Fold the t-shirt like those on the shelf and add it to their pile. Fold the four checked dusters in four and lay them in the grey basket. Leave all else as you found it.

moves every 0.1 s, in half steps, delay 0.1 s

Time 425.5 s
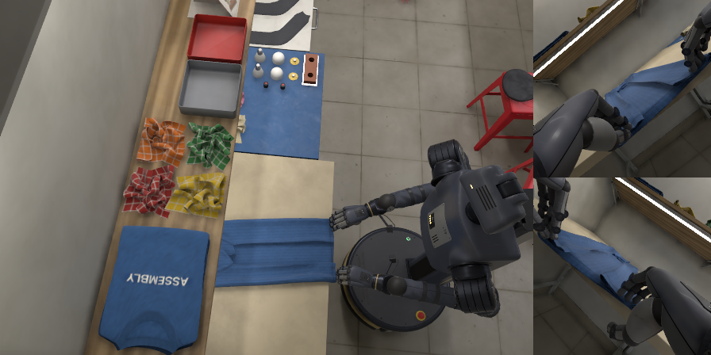C567 R580949381444581482423442475046t515516624i521577625m504577625r487578622l473580610e700911419 L578944334444581516578559477000t514458624i522448626m504450625r487449622l473447609e701913300

Lt500496498i500503499m500501499
hold
R500498500 L504500499t500501500i500499500m500497500r500496500l499496500
R500494500 L508500496t500513501i501487501m500491500r500488501l497487501
R500490500 L513500494t500524501i500479501m499479501r500477500l499479501
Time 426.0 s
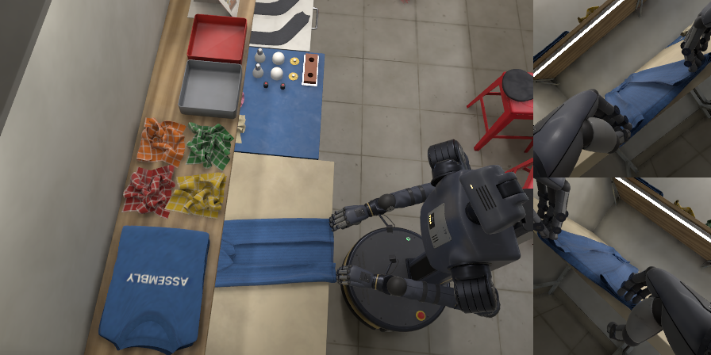C567 R580949381444581482423441475046t515516624i521577625m504577625r487578622l473580610e700911419 L579944334444581516578559478000t514458624i522448626m504450625r487449622l473446609e701913300

R500486500 L515500493t500524500i499480500m500477500r501482500l500479500
R500486500 L515502493i499484499r501490499
R500488500 L515502494t501507500i499492499m501490500r500492499l501492499
R500490500 L513502494
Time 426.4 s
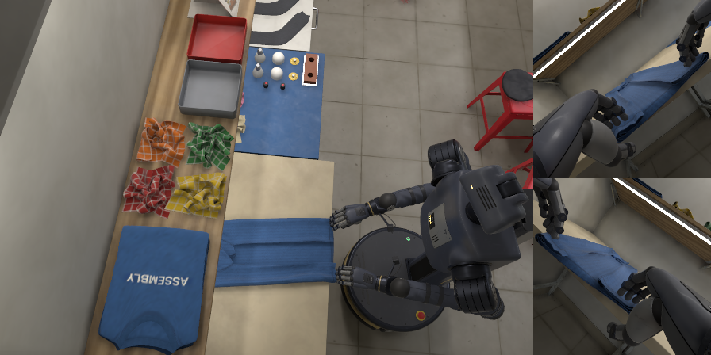C567 R580946381444581482423442475046t515516624i521577625m504577625r487578622l473580610e700910418 L582945333444581516578559477040t514481624i521427626m504427625r488428622l472424610e704911298

R500492500 L508502494
R499496502 L503502497
R497500501 L499504497
R491500501 L494506498
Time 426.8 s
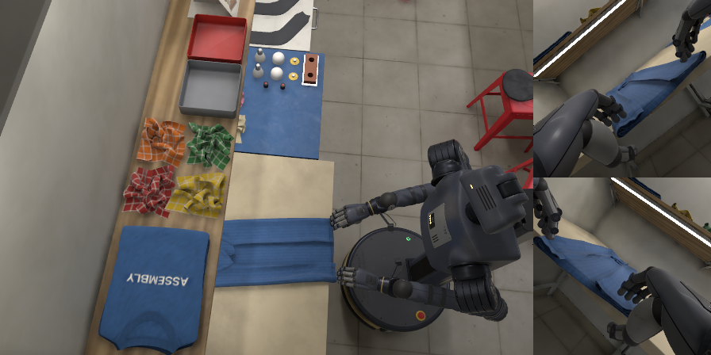C567 R580945381444581482423442475046t515516624i521577625m504577625r487578622l473580610e701910418 L584945332444581516578559478046t515484625i521423626m504423625r487422621l472420610e705910297

R489500501 L490506499
R487500500 L487508500
R485500501 L485508501
R487500502 L485506501
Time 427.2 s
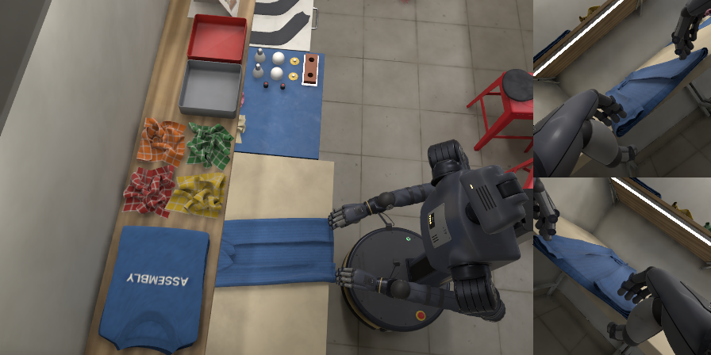C567 R577945381444581482423442475046t515516624i521577625m504577625r487578622l473580610e699911417 L582947331444581516578559477046t515484625i521423626m504423625r487422621l472420610e703912297

R487502502 L485506501
R489502501 L485506501
R494502500 L485504501
L485502501
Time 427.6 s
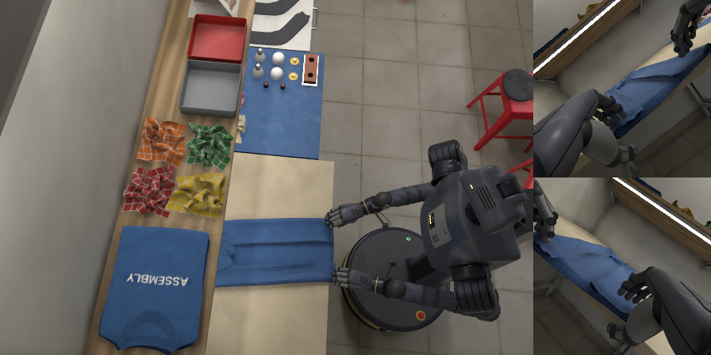C567 R575945382444581482423442475046t515516624i521577625m504577625r487578622l473580610e696913417 L578948332444581516578559477046t515484625i521423626m504423625r487422621l472420610e700913297

R500502500 L484500503
R500506500 L482500502
R500510500 L480498504
R500510500 L480500504
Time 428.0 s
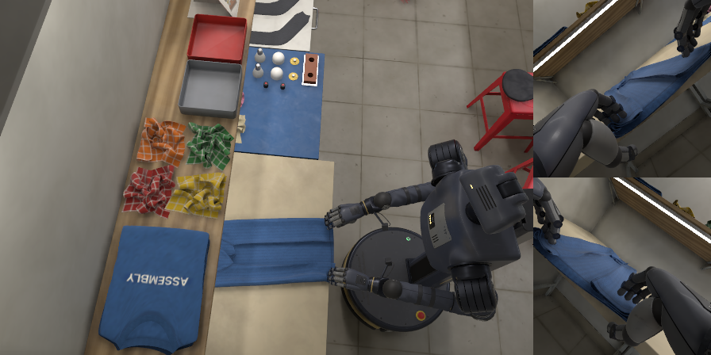C567 R574946382444581482423442475046t515516624i521577625m504577625r487578622l473580610e696913418 L575948332444581516578559477046t515484625i521423626m504423625r487422621l472420610e697915298

R500510500 L482500504
R500510500 L482498504
R500510500 L482498504
R500508500 L486500504
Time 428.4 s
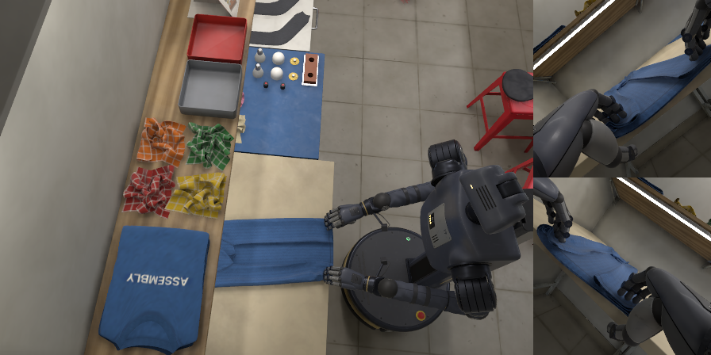C567 R574948382444581482423442475046t515516624i521577625m504577625r487578622l473580610e695913418 L570948333444581516578559478046t515484625i521423626m504423625r487422621l472420610e693917299

R500506500 L490500503
R500504500 L493500502
hold
hold
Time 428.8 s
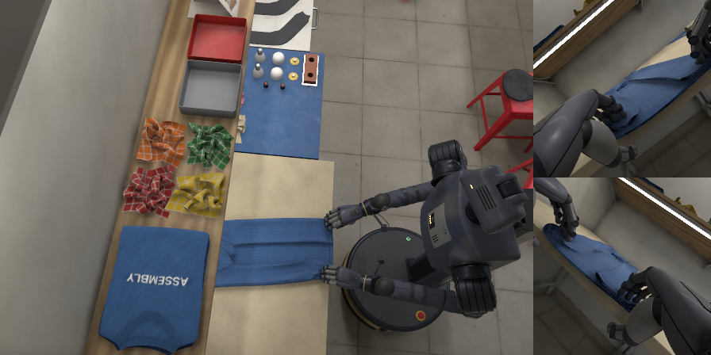C567 R574949382444581482423441475046t515516624i521577625m504577625r487578622l473580610e695913419 L568948334444581516578559477046t515484625i521423626m504423625r487422621l472420610e690918300

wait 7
R500502500 L500502500
L500506500
R500502500 L503508499
R500504500 L503508499
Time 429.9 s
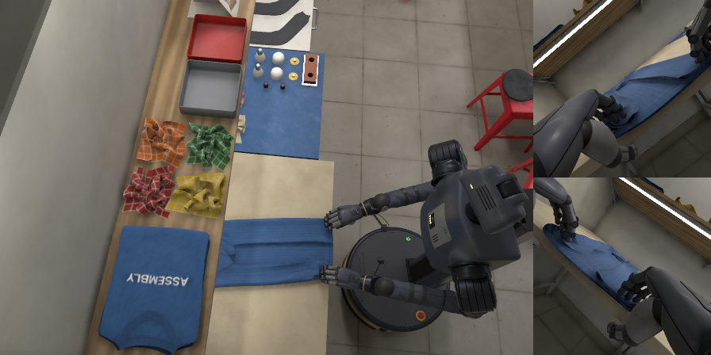C567 R574950382444581482423441475046t515516624i521577625m504577625r487578622l473580610e695913419 L568949334444581516578559477046t515484625i521423626m504423625r487422621l472420610e690918300

L502508501
R500504500 L500508500
R498504499500500500500 L500506500m500501500
Lr500501501
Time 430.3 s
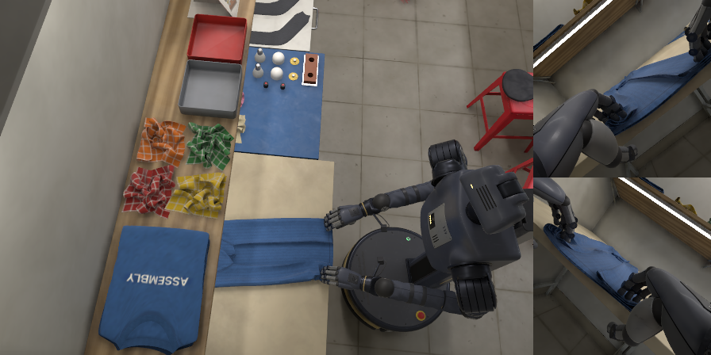C567 R574950382444581482423441475046t515516624i521578625m504578625r487578622l473580610e695913419 L568950334443581516577559478047t515484625i521422626m504421625r487422621l472420610e690918299

Lm500502500
Rm500499501 Li500501500
hold
Li500502499m500503500
hold
R502504501i499499500 L502504501r500501499
R504504499 L506504500
R506502500 L509504499
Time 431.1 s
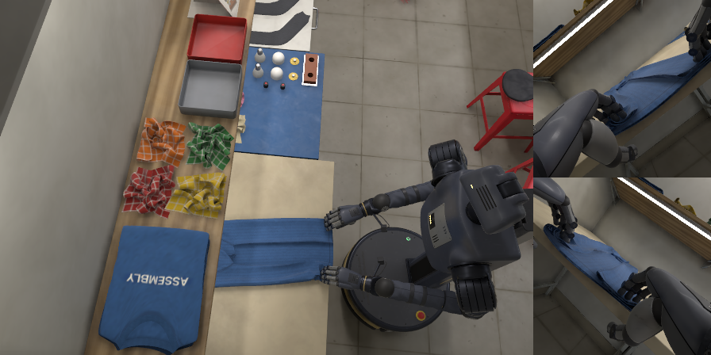C567 R574950382444581482423441475047t515516624i521578625m504578626r487578622l473580610e695913419 L568950334443581516577559478047t515484625i521423625m504422626r487422622l472420610e690918299

R507502498 L509504499m500503499
R509504499i500498500m500498499 L511504499m500504499
R509504499m501497499 L513504498
R511502499i501498500r500499499 L513504498i500501501
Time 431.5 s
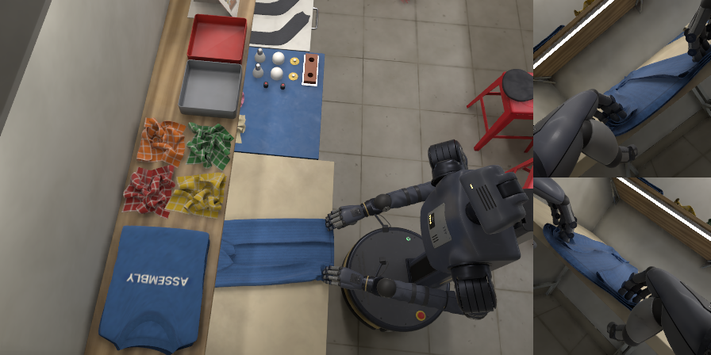C567 R576950381444581482423441475047t515516624i520578625m504579626r487578622l473580610e696913419 L570950333443581516577559478046t515484625i521423625m504422625r487423621l472420610e692917299

R511502498 L511504499
R510504497i501498500 L511504499
R509504499i500498500m500497499 L511504498i500501500
R509502499 L511506498r501500501
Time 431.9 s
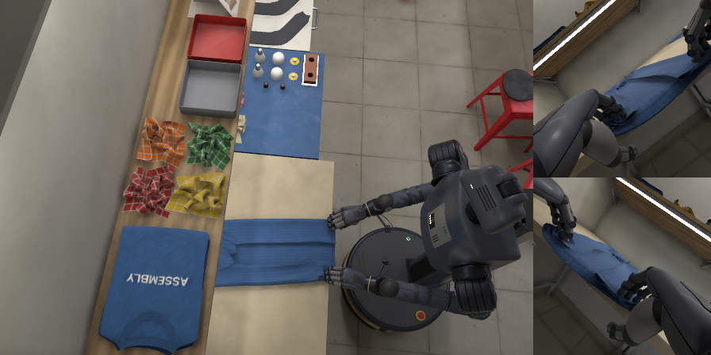C567 R578950381444581482423441475047t515516624i521578625m505578625r487578621l473580610e698912419 L573950333443581516577559478046t515484625i521423626m504422625r487423621l472420610e694916298

R509502499 L511506499
R507504498i500498500 L508504501m500504500
R504504499m499497500 L506504500
hold
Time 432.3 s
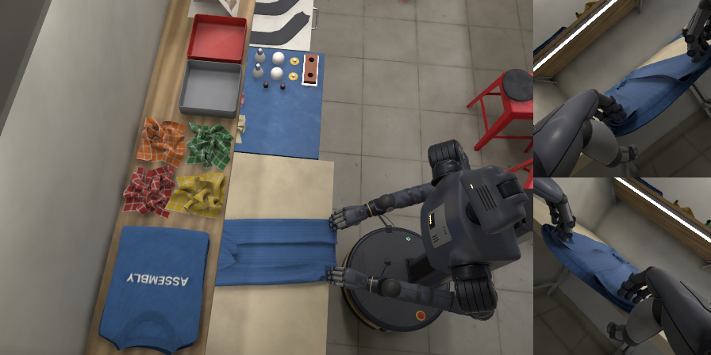C567 R579950381444581482423441475046t515516624i521577626m504578625r487577621l473580610e699911419 L575950333443580516577559478046t515484625i521423626m504422625r488422622l472420610e696916298

Li500500499
Lm500505499r499500499
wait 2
Rm500496500
R502504501500500500500 Li500500501
R500504500499500504500i499499500 L500506500501500504500
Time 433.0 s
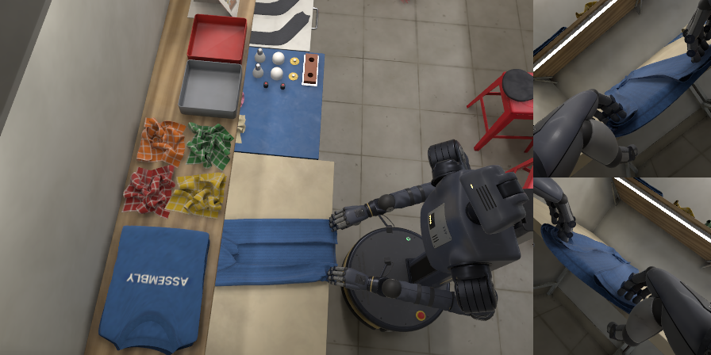C567 R579950381444580482424441475046t515516624i521577626m504577626r487577621l473580610e699911420 L575950333443580516577559478046t515484625i521423625m504422625r487422621l472420610e697915298

R501506498497500509500 L500508500503500510500m500505499
R501506498495500513500m501497499 L502508501504500512500
R500506500495500513500 L500508500504500512500
R500506500496500511500i500500499 L500508500504500512500
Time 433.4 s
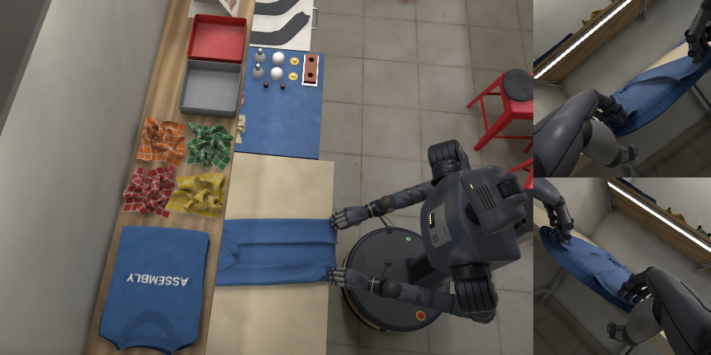C567 R579950381437575480429434477045t515516624i520576626m504576625r487577621l473580610e699911423 L575950333437575518572566479046t515484625i521423626m504423625r487422621l472420610e697915295

R500506500497500509500t500502501i501498500m500497500r500498500l500498499 L500506500503500510500t500499500i500501500m500502500r500503500l500503500
R498502499498500506500t500505500i501497500m500498500r500493500l500493499 L500504500502500505500t500494499i500504499r500507500l500507500
Rt500503500m500497500r500497500l500499500 L497502501t500496500i500504500m500503500r500503500l500501500
R496498499t500504500m500498500r500494500l500495500 L496500501t500496500i500503500m500501500r500505500l500505500
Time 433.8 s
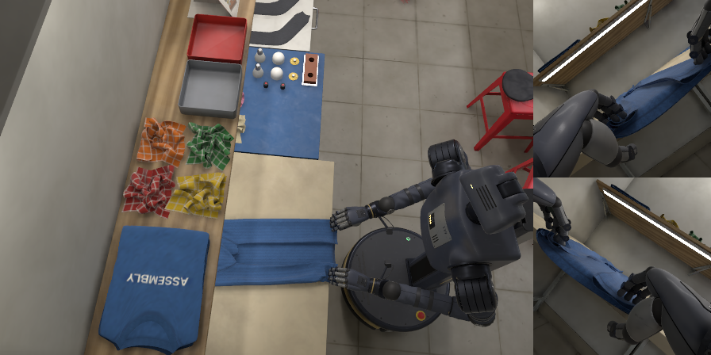C567 R579951381433571479433429478041t515519624i521575625m504576625r487574621l473576609e697911426 L574950333432571520568571481042t515481624i521425625m504424625r487426621l472424610e696915293

R494498498t501509498i500495499m500496499l500496500 L496498501t500491498i500506499m500503499r500504500l500504500
R494496498t500501500i500498500m500498500 L496498501t500497500i500504500m500505500r500503500l500503499
R496496499t500505499i500496499m500498499r500497500l500496500 L495498502t500497500i500505500r500504500l500504500
R496496499t499499501i500498500m500498500l500498500 L495498502t500499501m500504501
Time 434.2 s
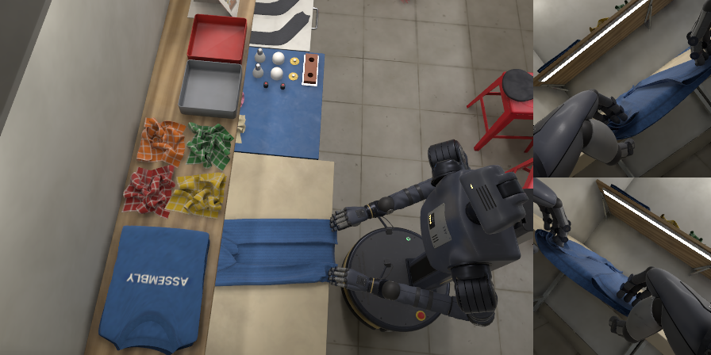C567 R578950381433571478433429478033t516524624i521572625m504573625r487570621l473572609e697911426 L573950333432571520568571481032t515475624i521429625m504428625r487429621l472428609e696916293

R494496498t499502500i500496500m500496500r500496500l500496500 L496498501t500497500i500505500m500505500r500505500l500505500
R494496498t500502501 L496498501t500496500i500505500m500505500
R496496499t500503500i500496500m500496500r500496500l500495500 L496498501t500496500i500505500m500505500r500505500l501504500
R496496499t500503500i500496500m500496500r500496500 L496498501i500505500m500505500
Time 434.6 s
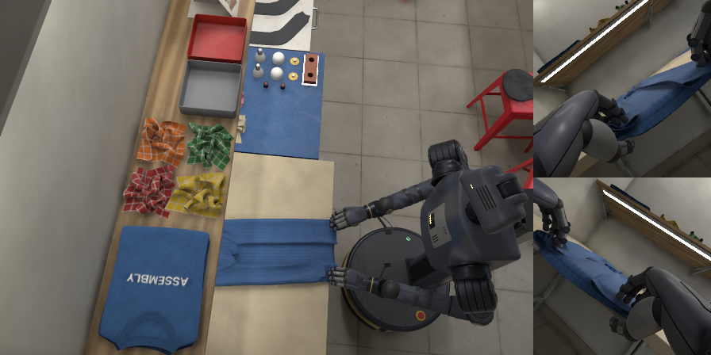C567 R577949380433571478433429478028t515526624i521568625m504569625r487566621l473568609e697911425 L573949334432571520568571481025t515472624i521434626m504432625r487434621l472433609e695916294

R496496499t500504500i500496500m500496500r500496500l500495500 L496498501t500496500i500506500m500505500r500505500l500505500
R496494499t500504500i500496500m500496500r500496500l500495500 L496496501499500497500i500506500m500506500r500505500l500505500
R496492499501500496500t500504500i500496500m500496500r500496500l500495500 L497494501t499496500i500507500m500506500r500505500l500506500
R498492499t500504500i500496500m500496500r500496500l500495500 L497492501499500496500t499496500i500507499m500506499r500505500l500506500
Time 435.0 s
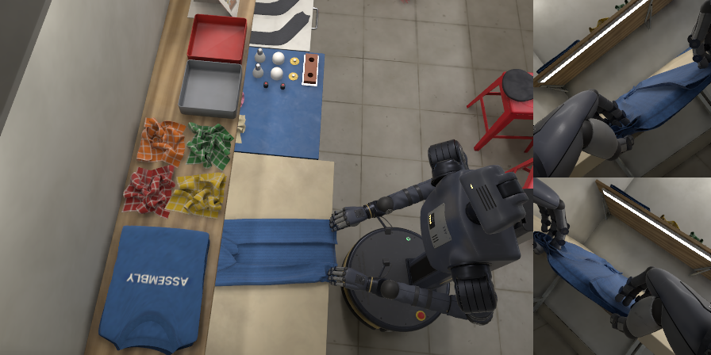C567 R577948380433571479432430478019t515530624i521563625m504564625r487562621l472562609e696912424 L572948334433571519568570480016t516469624i521439626m504438626r487439622l472438609e695916294

R498492499499500496500t500504500i500496500m500496500r500495500l500495500 L497492501498500495500t500496500i500507499m500506499r500505500l500506500
R498492499501500496500t500504500i500496500m500496500r500495500l500495500 L498492499498500495500t500495500i500507499m500506499r500505500l500506500
R501492498501500496500t500504500i500495500m500496500r500495500l500495500 L500492500499500496500t500495500i500506500m500505500r500505500l500506500
R503496499501500496500t500505500i500495500m500496500r500495500l500495500 Lt500494499i500506499m500505500r501506500l500506500
